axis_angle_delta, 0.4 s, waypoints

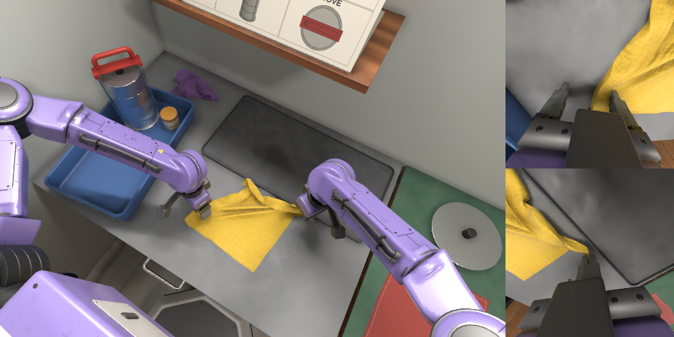R 523 -96 54, 0 0 -100, 87 -49 0, 2. L 389 180 14, 0 1 -100, -28 -96 -1, 75. Base. Camera 219 -79 798, 40 22 -89, 55 -84 4

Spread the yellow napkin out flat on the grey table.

right position: 0.0 0.0 0.0; rotation: -0.57 -0.45 -0.68 0.1; gripper: 0.0
left position: -0.4 1.2 -0.1; rotation: 0.95 0.14 -0.28 0.4; gripper: 7.5
base: 0.0 0.0 0.0
